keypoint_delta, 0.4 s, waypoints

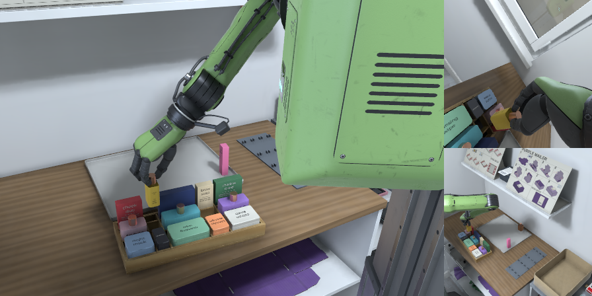R -143 482 748, -21 95 24, -76 -1 -65, 11, tips 15 33 124, 23 60 125, 6 59 125, -10 43 56. Base. Camera 662, 1 48 88, 100 -2 0

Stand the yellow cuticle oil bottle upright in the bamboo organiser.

R500546500490500493508500508t501514496i499493498m500493497r500499500 B500500500
